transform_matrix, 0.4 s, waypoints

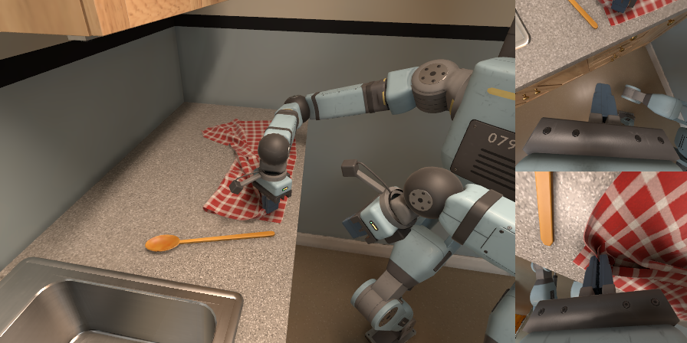R 530 -379 936, 0 0 -100, 5 -100 0, 2. L 516 -136 1047, 9 -57 -81, -99 -17 0, 0. Camera 915 102 1456, -48 -68 -56, -82 57 2
right matrix: 0.999 0.051 0.005 0.530 0.051 -0.999 -0.004 -0.379 0.004 0.004 -1.000 0.936; gripper: 0.002
left matrix: 0.136 -0.986 0.094 0.516 -0.803 -0.166 -0.573 -0.136 0.580 0.003 -0.814 1.047; gripper: 0.000

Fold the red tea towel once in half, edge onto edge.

right matrix: 0.999 0.053 0.001 0.530 0.053 -0.999 -0.003 -0.372 0.001 0.003 -1.000 0.936; gripper: 0.050
left matrix: 0.137 -0.986 0.093 0.516 -0.803 -0.165 -0.573 -0.136 0.580 0.003 -0.814 1.047
